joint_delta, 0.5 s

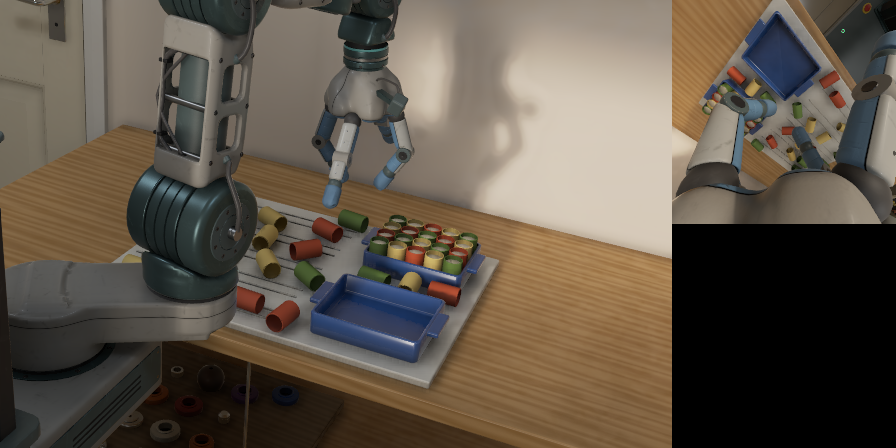R joints 58 -46 -2 108 12 72 -114, 454 -239 228, 2 -7 -100, -1 100 -7, 37, tips 0 -26 157, 124 0 138, 0 30 157, -124 0 138. Torso joints 536. Base. Camera -736 -620 764, 85 29 -44, 37 -93 9

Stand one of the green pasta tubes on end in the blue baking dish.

R466460513572586372496494t500501501i500500499m500495500r499500499 B500500500
